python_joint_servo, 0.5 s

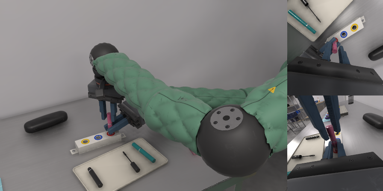R joints 18 -7 -27 82 46 -34 135, 838 232 50, 60 76 -26, 78 -62 0, 14. L joints 60 40 -71 89 -114 88 -47, 838 232 99, 0 0 -100, 100 -5 0, 24. Torso joints 857. Camera 495 977 649, 25 -83 -50, -96 -29 0
right.servo_j([0.311, -0.119, -0.470, 1.423, 0.798, -0.595, 2.361])
right.gripper.move(0.014)
left.servo_j([1.042, 0.695, -1.241, 1.555, -1.981, 1.533, -0.821])
left.gripper.move(0.024)
torso.move(0.857)

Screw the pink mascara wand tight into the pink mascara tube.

right.servo_j([0.310, -0.120, -0.470, 1.425, 0.793, -0.597, 2.363])
right.gripper.move(0.010)
left.servo_j([1.043, 0.696, -1.240, 1.555, -1.978, 1.533, -0.829])
left.gripper.move(0.014)
